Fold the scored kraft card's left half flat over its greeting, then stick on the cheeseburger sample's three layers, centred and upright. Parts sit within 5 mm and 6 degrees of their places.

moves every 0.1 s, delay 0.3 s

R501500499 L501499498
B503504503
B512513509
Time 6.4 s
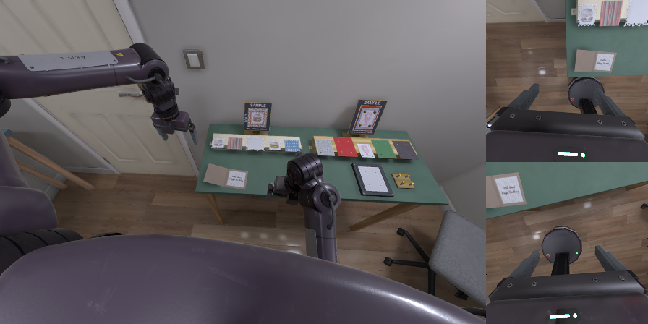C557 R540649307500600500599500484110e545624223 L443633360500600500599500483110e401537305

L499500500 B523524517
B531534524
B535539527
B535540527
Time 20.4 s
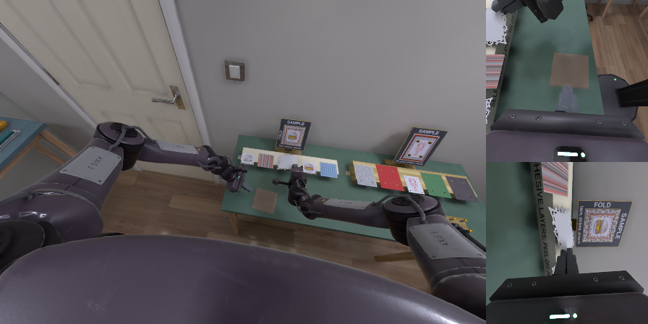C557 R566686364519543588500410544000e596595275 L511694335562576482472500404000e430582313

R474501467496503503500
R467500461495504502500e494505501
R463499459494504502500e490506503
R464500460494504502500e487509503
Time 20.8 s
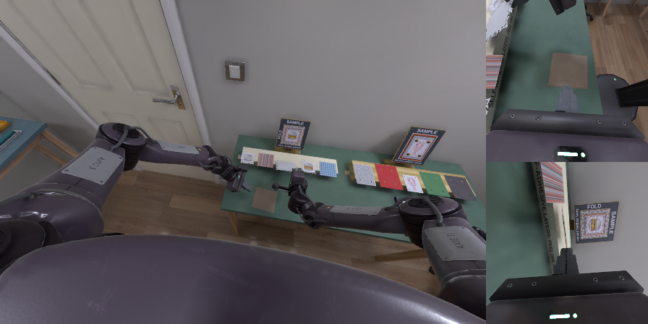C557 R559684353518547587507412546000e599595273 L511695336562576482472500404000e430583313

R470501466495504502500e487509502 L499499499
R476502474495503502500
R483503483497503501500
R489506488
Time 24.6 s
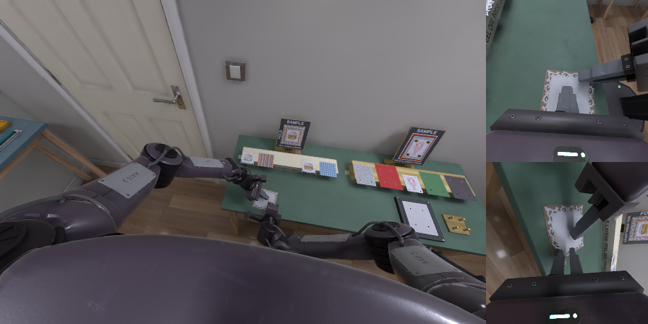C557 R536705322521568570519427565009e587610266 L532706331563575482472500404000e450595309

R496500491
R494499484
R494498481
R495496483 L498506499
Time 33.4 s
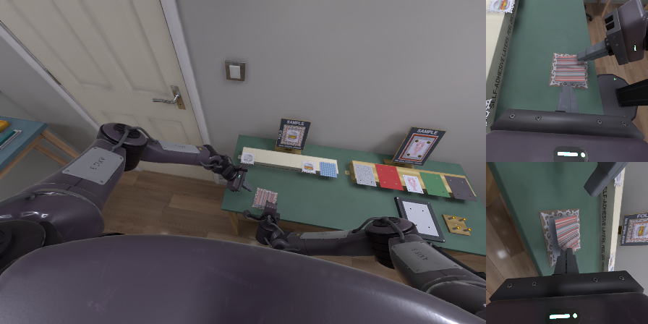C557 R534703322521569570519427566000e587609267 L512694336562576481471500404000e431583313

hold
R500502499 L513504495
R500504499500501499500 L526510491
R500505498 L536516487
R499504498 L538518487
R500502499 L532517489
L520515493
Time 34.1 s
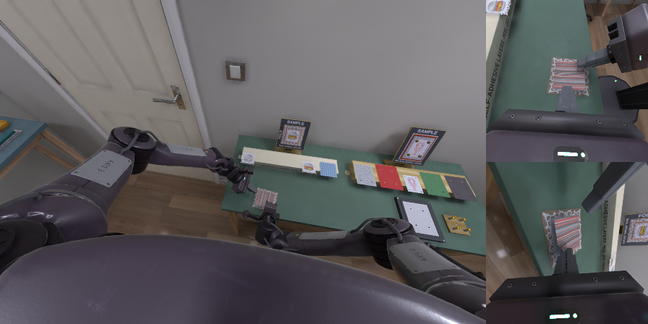C557 R534704322522568570519427566000e586610267 L522699334562576481471500404000e439588312

L509513496
R499499499500500500510 L502510498
R498499499500500500509 L498507499
hold
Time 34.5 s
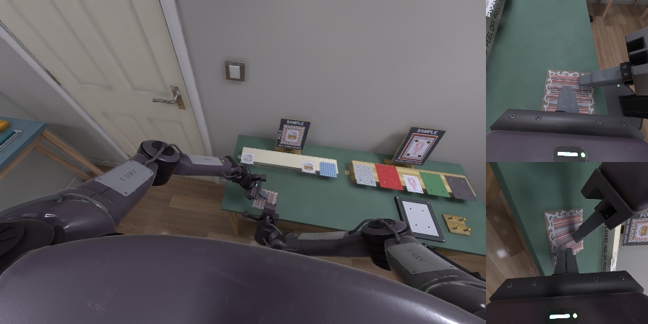C557 R534705322522568570519427566000e585610267 L531706331562576481471500404000e449594309

hold
R498500498
hold
hold
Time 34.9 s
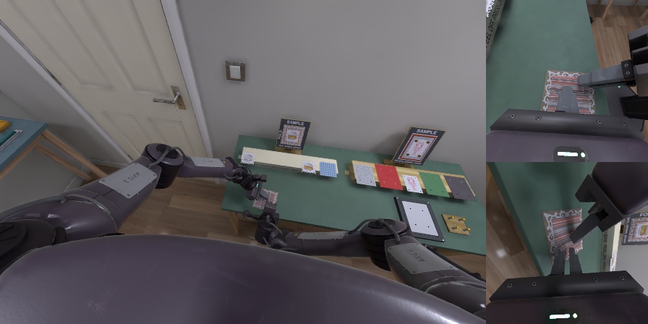C557 R534705323522568570519427565009e585610267 L532706331563575481471500404000e450595309

hold
R497499492
R495499487
R495498485
R497496486 L498506499
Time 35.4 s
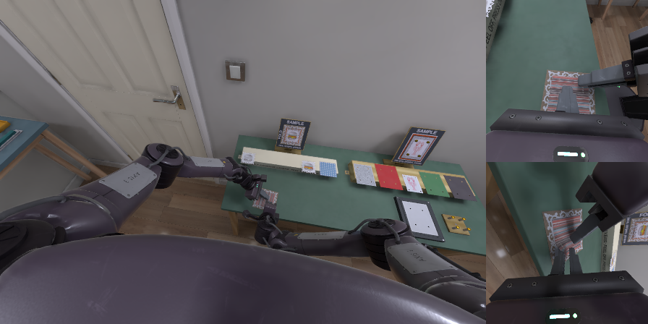C557 R534705322522568570519427566009e585610267 L532706331563575481471500404000e451595309

R501492488501500500500 L498501499
R506487491503500500523 L495494500e493491507
R512482492504500499500 L479483505e477482512
R516479491505500498500 L463474510e463476513
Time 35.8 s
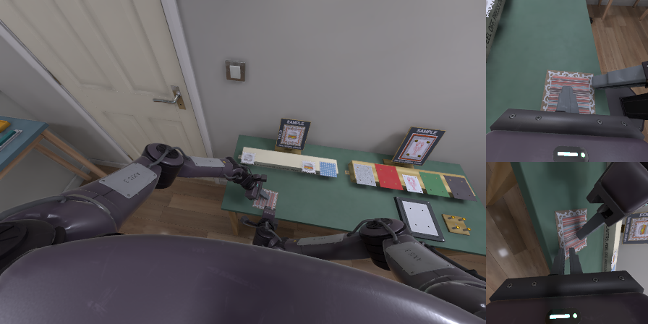C557 R532703316522568570519427565009e585610268 L532706331563576481471500404000e450595309

R517481491506500498500 L454475511e461476509
R518487492506499499500e500493508 L457480510
R522493498505499499500e506499497 L474488507
R526498505505499498500e514501489
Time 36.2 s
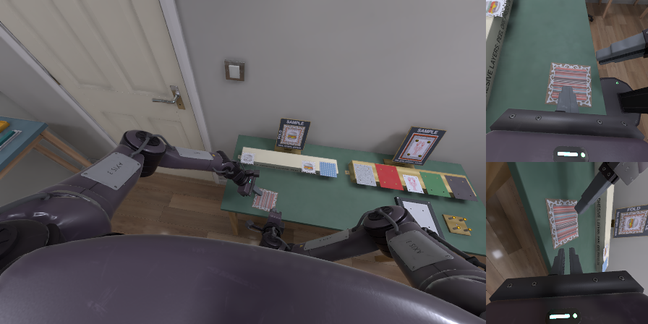C557 R539695312522563574518422560023e586604274 L518697334562577482472500404000e436585313

R532500514505499498500e523501482
R536501523505498499500e530500475
R539501531505497499500e532498472 L500499499
R541500536505497499500e527495477
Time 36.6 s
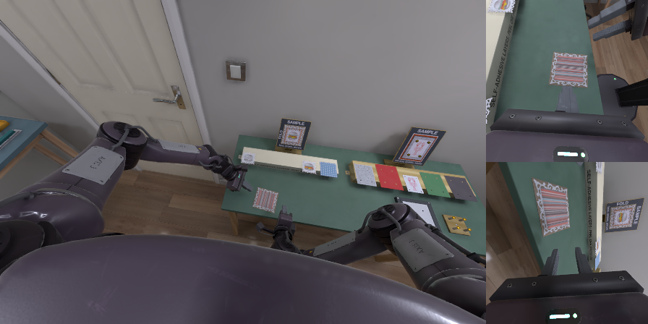C557 R550694315522557579515418555032e592604271 L512694337562576481471500404000e431582314

R542500540505497499500
R541500542505496499500
R539500542505496499500
R537500540504497499500
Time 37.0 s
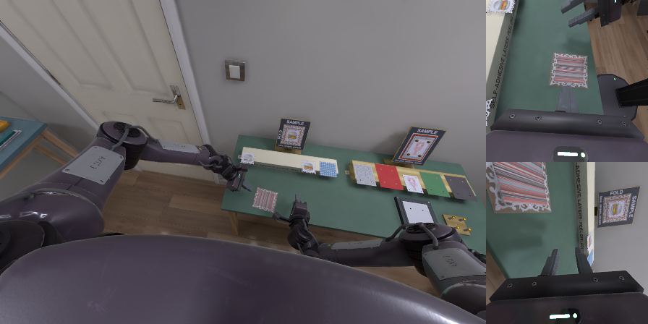C557 R567694331520550584512413549032e603601262 L512694337562576482471500404000e431582314

R532500535503498499500
R526499529502498500500e497497509
R518498521502498500500
R511498513
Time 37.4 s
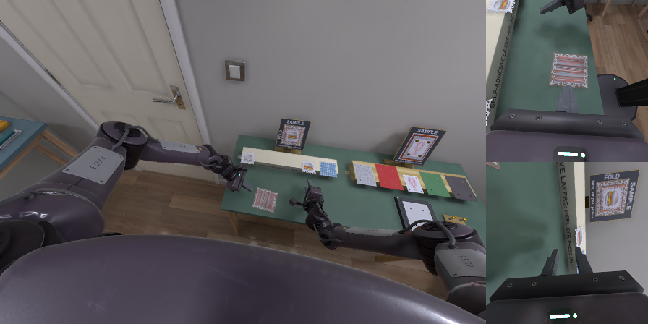C557 R584695348517544588508410544032e605599263 L512694336562576481471500404000e431582314

R505499505
R501499501
hold
hold
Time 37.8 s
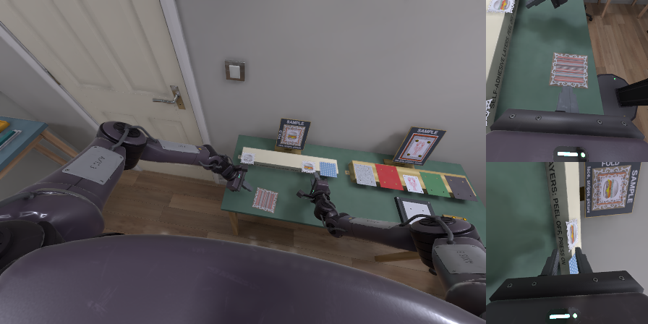C557 R589695355515543589507410542032e604598265 L512694336562576481471500404000e431582313

R499499499
hold
R498499499 L499500499
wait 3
R501499507
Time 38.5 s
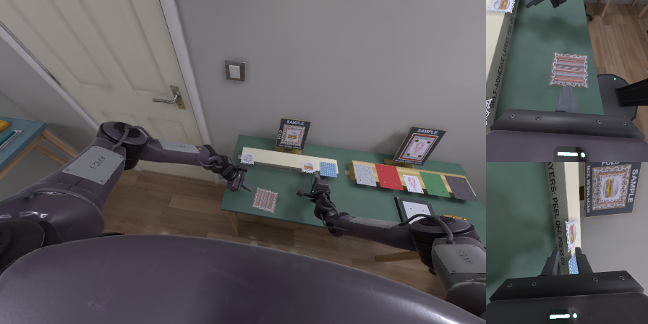C557 R589695355515543589507410542032e604598265 L512694336562576481471500404000e431582314

R502500514
R502500517
R502500516
R501499510
hold
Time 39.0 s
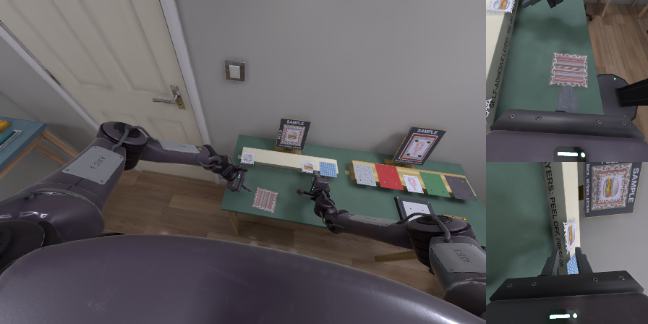C557 R590695359515543589507410542032e601599266 L512694336562576481471500404000e431582314

hold
R499499498500500500468
hold
hold
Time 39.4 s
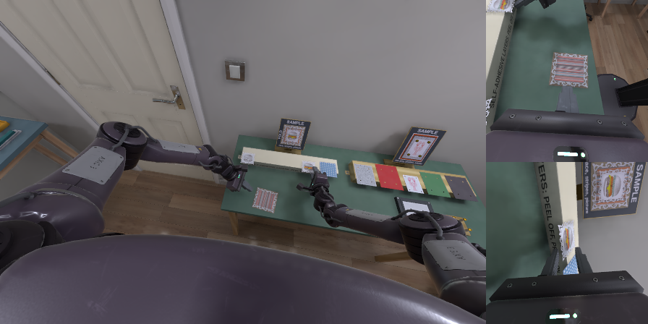C557 R590695363515543589507410542032e600600267 L512694336562576481471500404000e431582313

hold
hold
hold
hold
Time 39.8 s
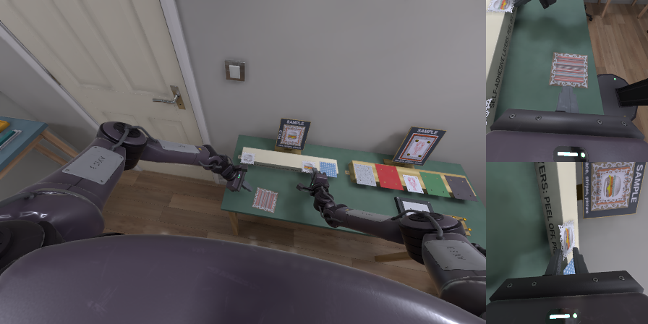C557 R590696363515543589507410543008e600600267 L512694336562576481471500404000e431582314

hold
R499497500498500490500
R499495500497500482500
R499492500498500484500
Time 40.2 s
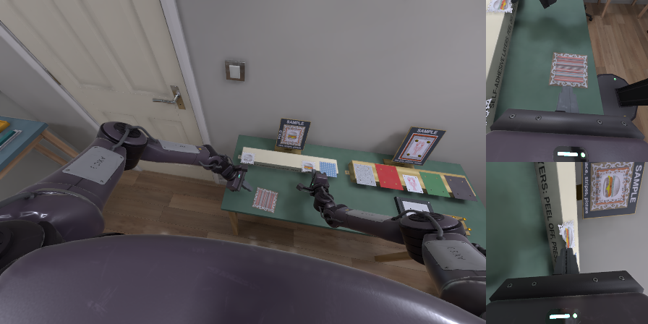C557 R590695363515543589507410542001e600600267 L512694337562576481471500404000e431582314

R499488499499500490500
R498480496501500498500e510488504 L500498498
R498473492503500505500
R498478485503500510500
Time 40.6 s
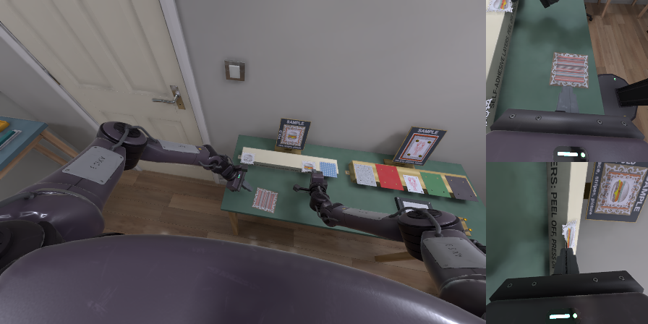C557 R590694361523543587489412547001e600598268 L511694336562576481471500404000e430582312

R496491481503500512500
R488497481502500509500
R477500479499501504500
R464500475497502502500
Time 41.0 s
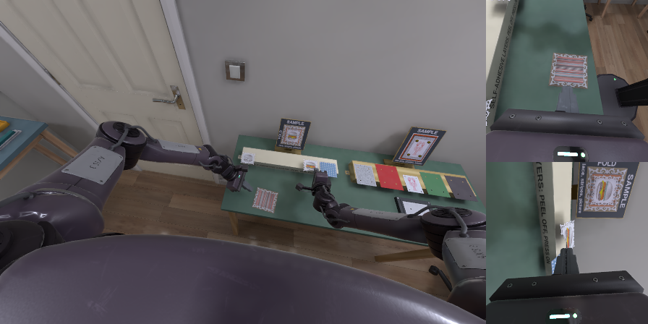C557 R589686358519543589501410543001e608593267 L512694337562576482471500404000e431582314

R452499471496503502500e491507503
R444499469495503503500e485510507
R440500469495504503500e479514509
R441501472495504502500
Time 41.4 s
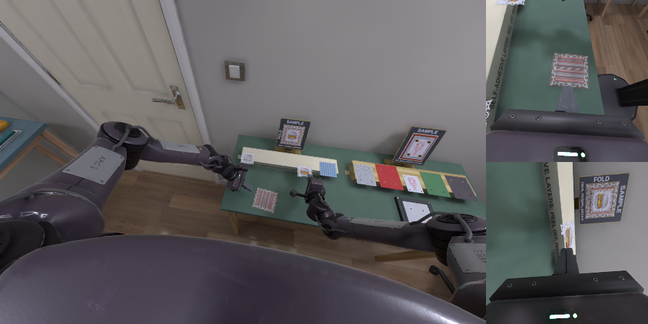C557 R575686347519547586507412547001e607594265 L512694336562576481471500404000e431582313

R444501475495504502500
R453500478496503501500
R462501482496502501500
R473507487498502501500
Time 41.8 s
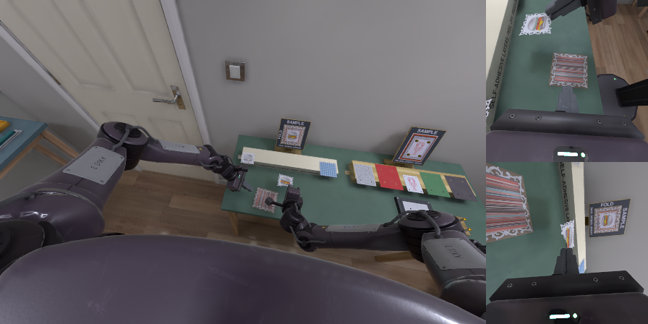C557 R550687335522554581513416553001e597601269 L512694337562576481471500404000e431582314

R481513490499502501500
R487517491499501501500 L500499499
R491518492499500501500
R494515491497500501500
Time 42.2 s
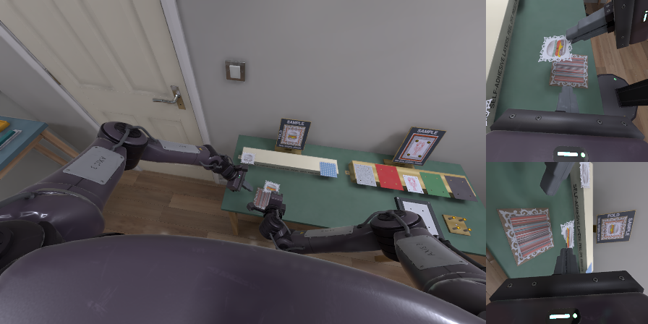C557 R537690329523558578516418556001e587607270 L512694337562576481471500404000e431582314

R496510491496500501500
R498510490495500502500
R498512490494500502500
R499512492494500502500
